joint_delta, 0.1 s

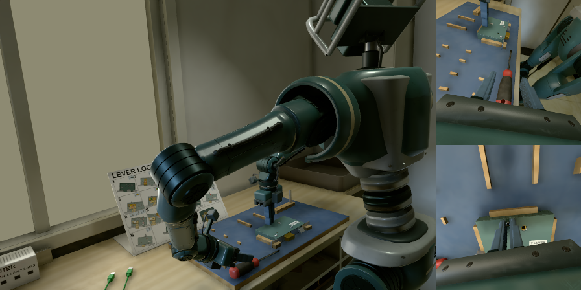R joints 72 13 -106 94 -110 73 -100, 376 2 57, 0 0 -100, 13 -99 0, 8. L joints 31 82 -83 104 -26 46 -129, 258 255 77, 0 -87 -49, -100 0 0, 50. Torso joints 486. Base. Camera -350 806 550, 76 -62 -19, -64 -77 -7

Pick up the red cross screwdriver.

R474506531499480525773492 B500500500
